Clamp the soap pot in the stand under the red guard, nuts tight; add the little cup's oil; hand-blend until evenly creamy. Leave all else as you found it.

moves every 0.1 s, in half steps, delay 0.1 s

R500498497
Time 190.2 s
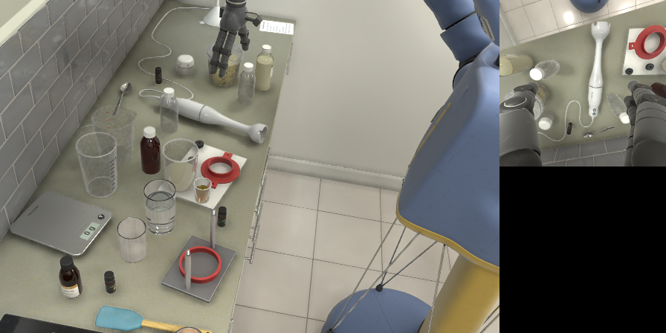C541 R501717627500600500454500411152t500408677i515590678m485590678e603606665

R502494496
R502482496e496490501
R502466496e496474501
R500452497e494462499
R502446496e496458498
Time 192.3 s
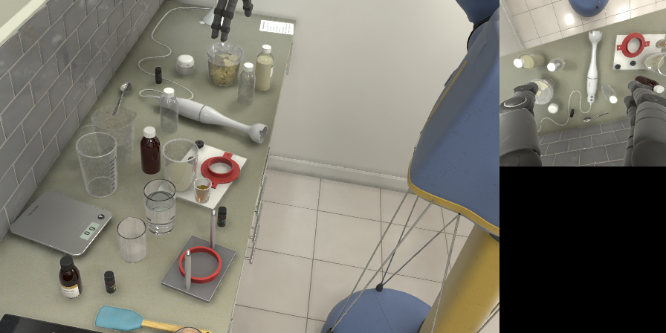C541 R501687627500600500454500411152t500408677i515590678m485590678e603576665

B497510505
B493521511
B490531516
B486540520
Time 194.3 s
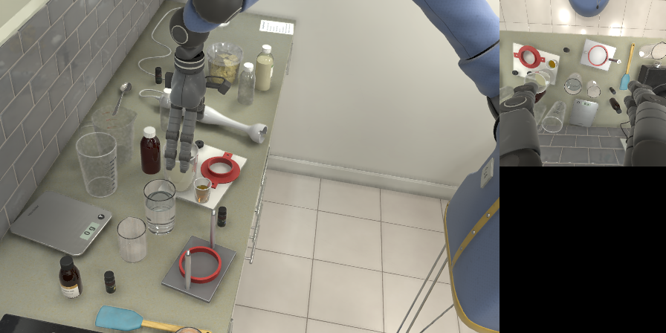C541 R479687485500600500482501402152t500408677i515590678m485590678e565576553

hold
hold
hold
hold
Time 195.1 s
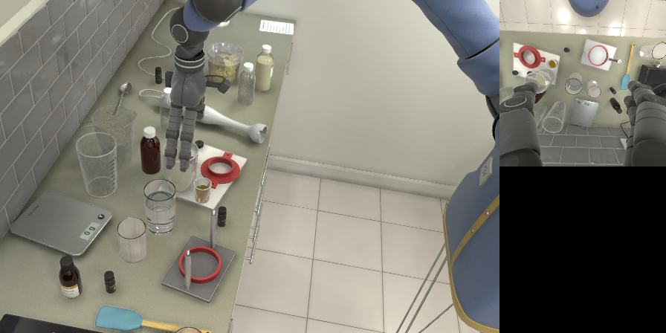C541 R479687487500600500482500402152t500408677i515590678m485590678e566576553

R492538558500510500500
R489548576500512500500t500510499i500489499m500489499
R488552584500514500500t500508499i500496499m500496499e499536547
R490552583501514502500t500506500i500496500m500496500e500534544
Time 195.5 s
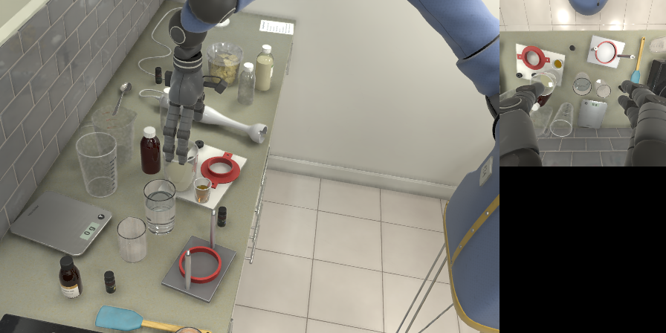C541 R477695498501600500476500403134t500421677i515577678m485577678e565581561

R490550580501512502500t500498501i500497501m500497501e500536544
R490552580501512502500t500507503i500488502m500488502e498540545
R488554584501514502500t500501500i500498500m500498500e498542542
R487552583501514502500t500508501i500494501m500494501e499542540
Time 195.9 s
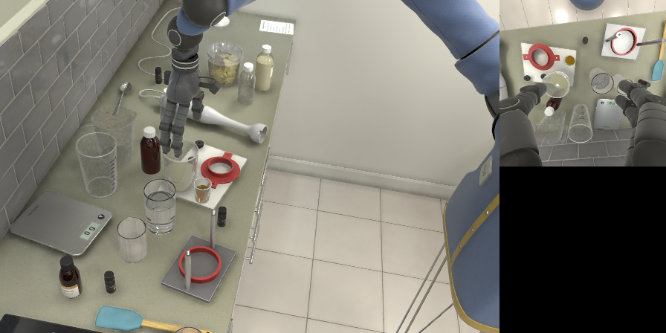C541 R474707516500600500467500406125t500424678i515572679m485572679e566588570

R487552583500514500500t500518500i500487500m500487500e495560548
R489550578500512500500t500500499i500500499m500500499e496570552
R492542566501510502500t500494498i500506499m500506499e497556541
R496528547501508502500
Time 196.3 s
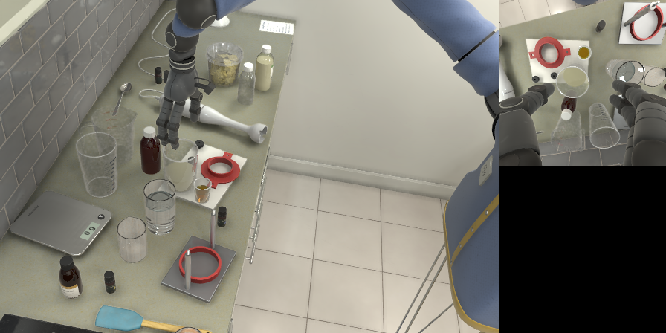C541 R471718534501600499458499409100t500438678i515561679m485561679e566599581

R499510521
hold
hold
hold
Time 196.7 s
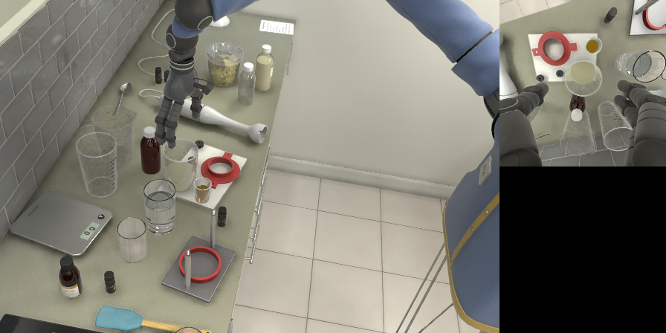C541 R470723541500600499454499411121t500427677i515571678m485571678e567603584

hold
hold
hold
hold
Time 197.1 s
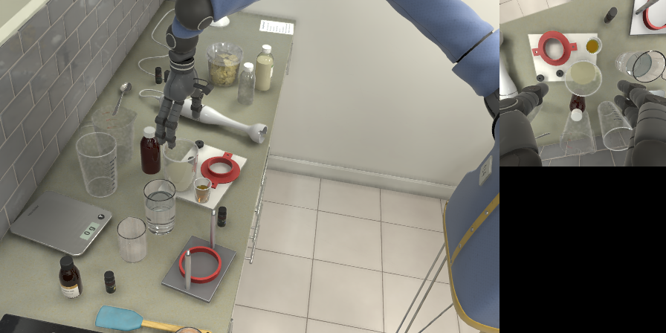C541 R470723541500600500454500411121t500427676i515571678m485571678e567603584

hold
hold
R502496496
R502494493
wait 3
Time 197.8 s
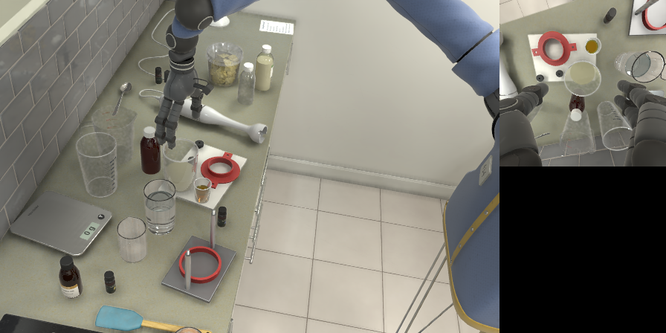C541 R470722540500600500455500411121t500427676i515571678m485571678e567602584

R502516496
R500540497
R500564497
R499572498
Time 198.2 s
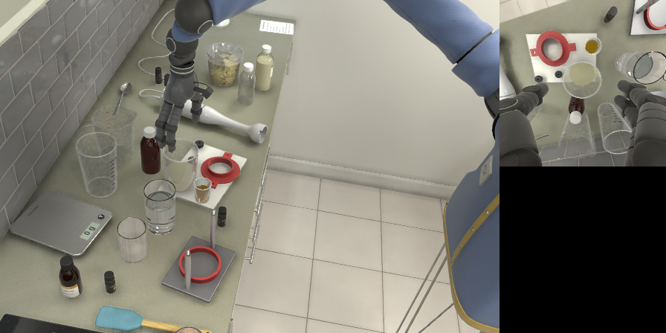C541 R470726540500600500455500411121t500427676i515571678m485571678e565605584

R500574497e478564510
R500568497e480570514
R503566497e485558510
R505564496
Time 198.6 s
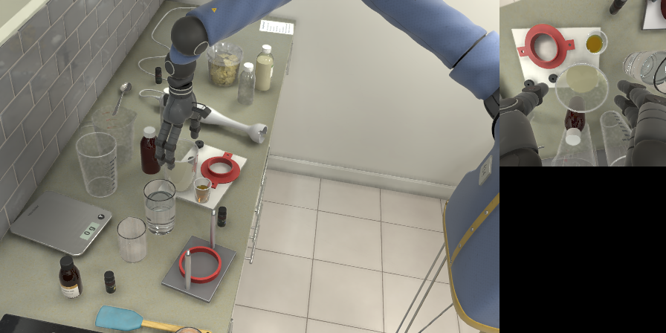C541 R469742540500600500454500411121t500427676i515571678m485571678e562616586

R503552495
R502536496
R502516499
R502502499
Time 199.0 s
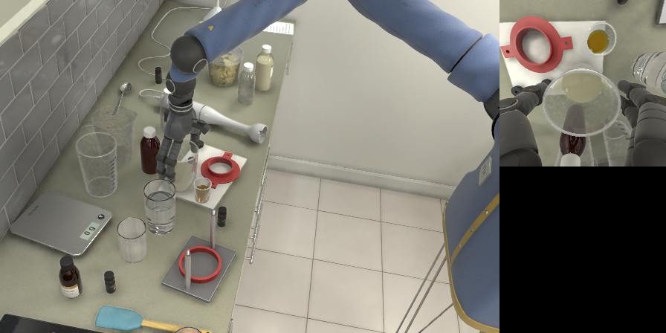C541 R469754540500600500454500411121t500427676i515571678m485571678e559624587

hold
hold
hold
R500502497
R499506498t500506500i500497500m500497500
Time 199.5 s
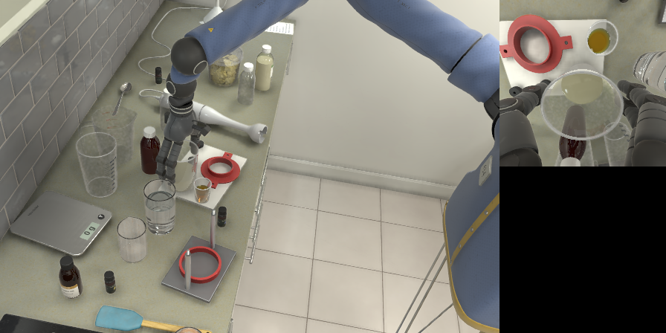C541 R469755540500600500454500411121t500427676i515571678m485571678e559624587

Rt500507500i500496500m500496500
Rt500506500
Ri500496500m500496500
Ri500496500m500496500
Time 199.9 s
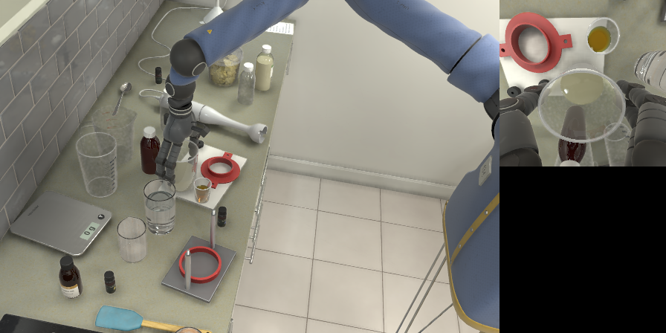C541 R469756540500600500454500411111t500433676i515567678m485567678e559625587

R502498499t500501500i500496500m500496500
Rt500502500i500496500m500496500
Rt500503500i500496500m500496500
Rt500503500i500496500m500496500
Rt500503500i500496500m500496500
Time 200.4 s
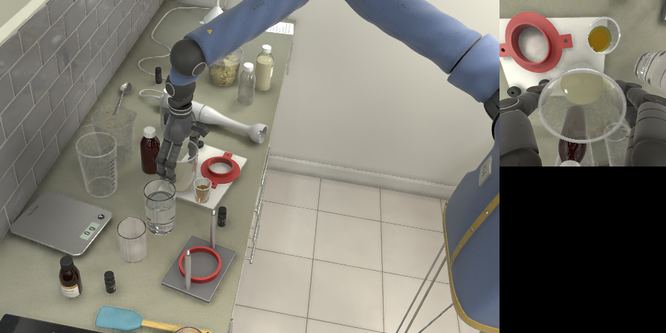C541 R469756541500600500454500411103t500436676i515562678m485562678e559625587

Rt500503500i500496500m500496500
Rt500503500i500496500m500496500
Rt500503500i500495500m500495500
Rt500503500i500495500m500495500
Rt500504500i500495500m500495500
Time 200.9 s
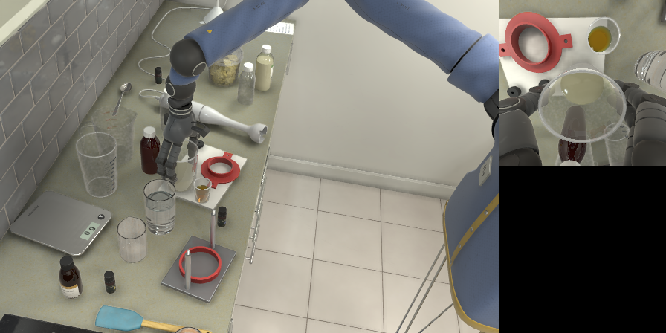C541 R469756541500600500454500411095t500439676i515557678m485557678e559625587

Ri500495500m500495500
Rt500499500i500495500m500500499
Rt500501500i500499500m500499500
Rt500506501i500496500m500496500
